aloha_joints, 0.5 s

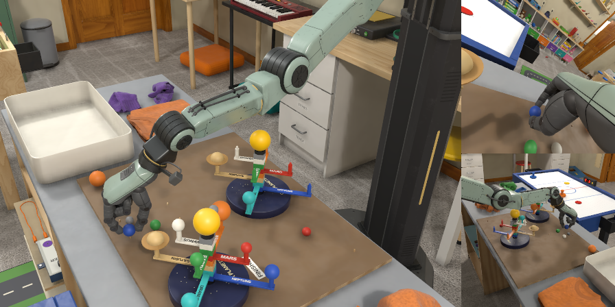R joints -32 55 33 -20 -56 35, 795 390 808, 0 0 -100, 100 6 0, 11, tips 20 35 148, 21 78 149, 8 52 82, -13 48 74. Torso joints 570. Base. Camera 691 1274 1543, -13 -84 -53, -99 16 0
[-0.551, 0.966, 0.575, -0.354, -0.984, 0.608, 0.10, 0.020, 0.035, 0.148, 0.021, 0.078, 0.149, 0.008, 0.052, 0.082, -0.013, 0.048, 0.074, 0.570, 0.000, 0.000, 0.000]

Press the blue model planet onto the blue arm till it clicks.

[-0.551, 0.953, 0.650, -0.340, -1.043, 0.582, 0.00, 0.020, 0.041, 0.147, 0.021, 0.072, 0.148, 0.008, 0.053, 0.077, -0.013, 0.050, 0.068, 0.570, 0.000, 0.000, 0.000]
